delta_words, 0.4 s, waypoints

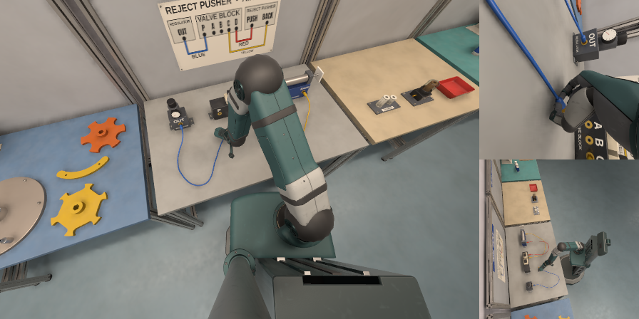R -73 769 518, 23 86 46, -90 0 44, 1, tips 18 37 105, 18 60 107, 6 45 63. Base. Head 0 64. Camera 1628, 0 90 44, 100 0 0

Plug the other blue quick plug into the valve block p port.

R up 18 near 2 tipaway 1 close 1t500505498i502492496m500500500 B501500500
